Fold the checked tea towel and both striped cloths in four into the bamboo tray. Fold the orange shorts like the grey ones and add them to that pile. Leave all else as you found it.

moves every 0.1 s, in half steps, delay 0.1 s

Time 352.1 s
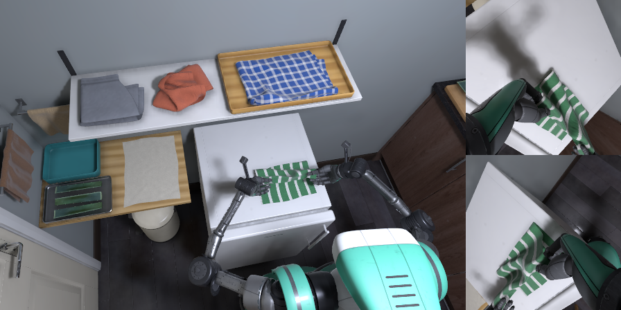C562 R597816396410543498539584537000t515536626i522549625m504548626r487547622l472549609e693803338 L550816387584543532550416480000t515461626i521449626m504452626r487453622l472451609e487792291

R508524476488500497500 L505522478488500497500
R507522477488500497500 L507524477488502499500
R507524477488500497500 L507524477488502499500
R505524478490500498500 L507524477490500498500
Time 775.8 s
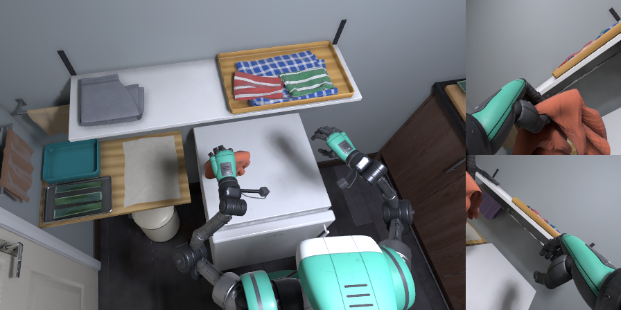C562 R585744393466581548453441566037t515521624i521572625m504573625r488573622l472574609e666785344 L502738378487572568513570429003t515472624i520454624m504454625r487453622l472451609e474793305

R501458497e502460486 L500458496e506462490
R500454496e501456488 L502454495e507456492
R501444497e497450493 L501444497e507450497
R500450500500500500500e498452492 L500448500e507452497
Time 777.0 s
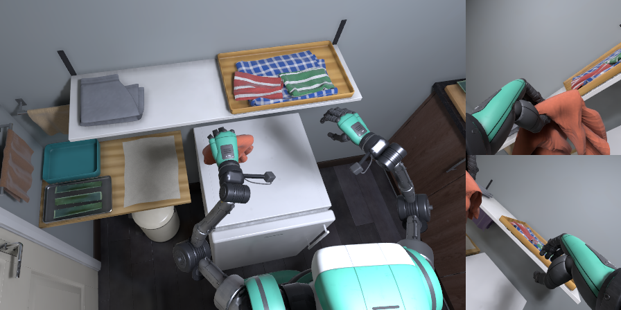C562 R585715393466581549453441566037t515521624i521572625m504573625r488573622l472574609e665758339 L502709378487572568513569429003t515472624i520454624m504454625r487453622l472451609e477766302

R500456500e500456496 L500456500e505458496
R500460500e499458494 L500458500e505460496
R500460500e501460493 L500460500e504460494
R500458500e500456496 L500458500e505458496
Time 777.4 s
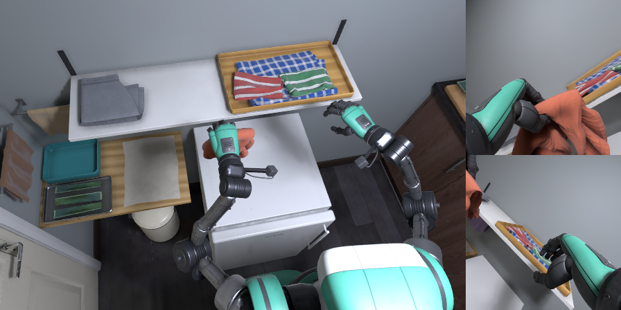C562 R585706393467581549453441566037t515521624i521572625m504573625r488573622l472574609e665748338 L502700378487572568513570429003t515472624i520454624m504454625r487453622l472451609e478757301

R500460500e500458496 L500460500e505460496
R500458500e498458496 L500458500e504458498
R500460500e498460496 L500460500e504460498
R500460500e498460496 L500460500e504460500
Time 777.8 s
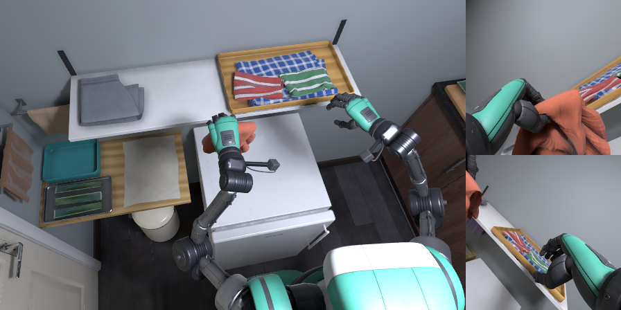C562 R585698393467581549453441566037t515521624i521572625m504573625r488573622l472574609e665739337 L502691378487572568513569429003t515472624i520454624m504454625r487453622l472451609e479748300

R500464500498500501500e498462496 L500462500e504462498
R500468500e502466495 L500466500e505466496
R500478500e502474495 L500476500e505476496
R500488500 Le505488497
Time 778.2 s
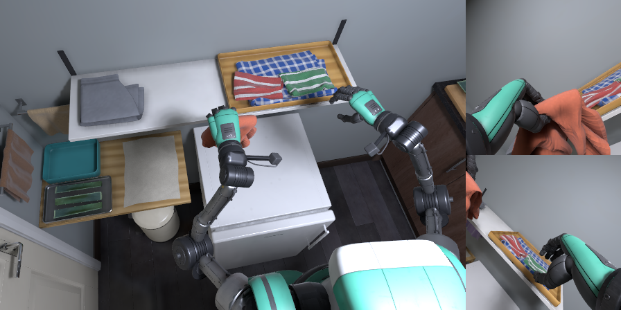C562 R585690393466581548453441566037t515521624i521572625m504573625r488573622l472574609e664732336 L502684379487572568513569429003t515472624i520454624m504454625r487453622l472451609e480740299

L502498499
hold
hold
hold
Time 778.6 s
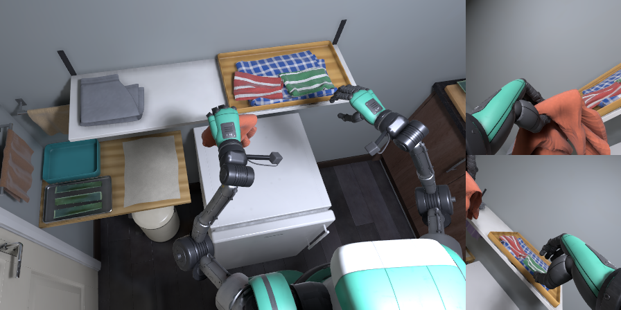C562 R585690393466581548453441566037t515521624i521572625m504573625r488573622l472574609e665730336 L502684379487572568513570429003t515472624i520454624m504454625r487453622l472451609e481739299

hold
hold
hold
hold
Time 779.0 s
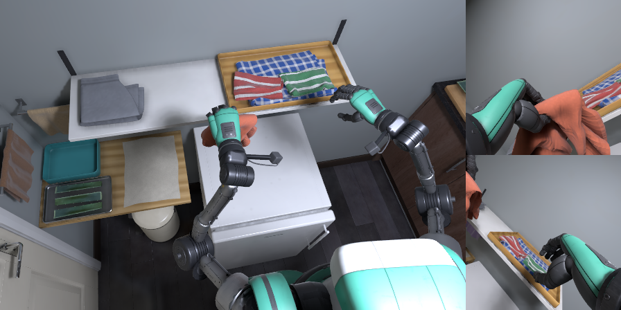C562 R585690393466581548453441566037t515521624i521572625m504573625r488573622l472574609e665730336 L502684378487572568513570429003t515472624i520454624m504454625r487453622l472451609e481739299

hold
hold
hold
hold
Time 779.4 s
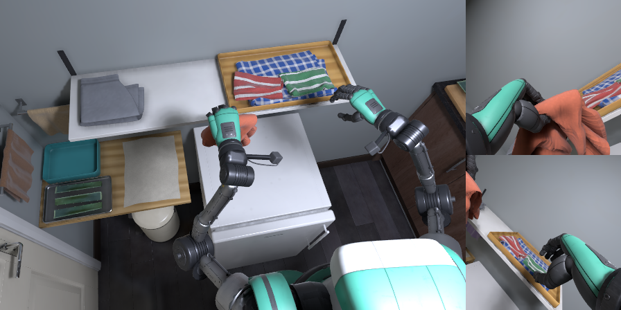C562 R585690393466581548453441566037t515521624i521572625m504573625r488573622l472574609e665730336 L502684379487572568513570429003t515472624i520454624m504454625r487453622l472451609e481739299

hold
hold
hold
hold
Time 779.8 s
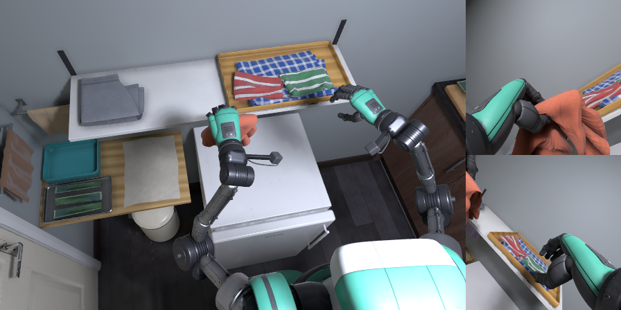C562 R585690393466581548453441566037t515521624i521572625m504573625r488573622l472574609e665730336 L502684379487572568513570429003t515472624i520454624m504454625r487453622l472451609e481739299

hold
hold
hold
hold
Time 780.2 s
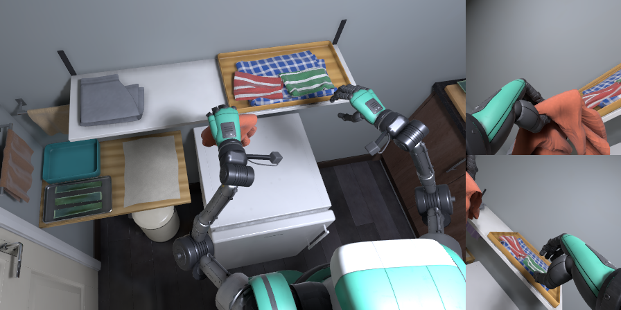C562 R585690393466581548453441566037t515521624i521572625m504573625r488573622l472574609e665730336 L502684379487572568513570429003t515472624i520454624m504454625r487453622l472451609e481739299

hold
hold
hold
R495498498t500495500i500505500m500505500r500505500l500506500 L502500499
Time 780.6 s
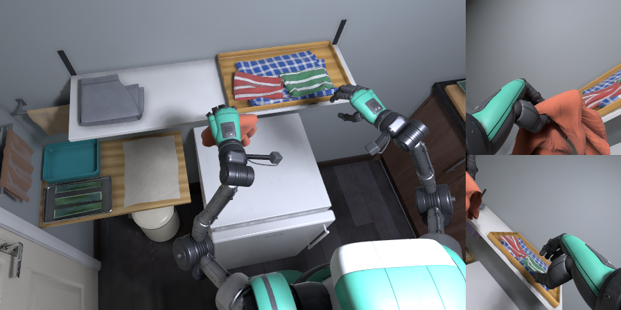C562 R585690393466581548453441566037t515521624i521572625m504573625r488573622l472574609e665730336 L502684379487572568513570429003t515472624i520454624m504454625r487453622l472451609e481739299

R489498496496500500500t500490500i500510500m500510500r500511500l501508500 L504504500
R482500495493500499500t500485500i500515500m500515500r500515500l501513500 L510508502
R475500494491502500500t500486500i500513500m500513500r500513500l501510500 L512510501
R468500493488502499500t500491500 L512514503
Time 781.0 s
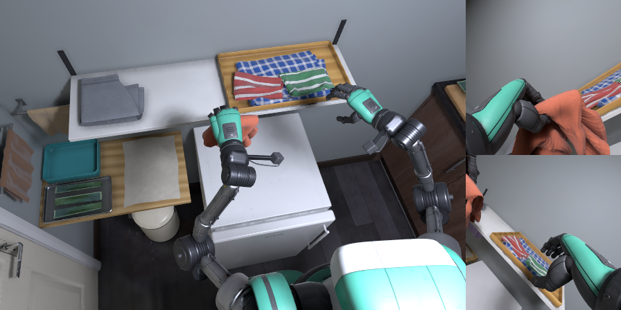C562 R582690393467583545453444568060t515510624i521585626m504585625r488585622l473586609e663729337 L504685379487572568513569429003t515472624i520454624m504454625r487453622l472451609e481740299

R463500491487504500500 L515516504
R460500491487504500500l500503499 L517516503
R462500490487502500500 L517518503
R462500490487502500500 L517518503
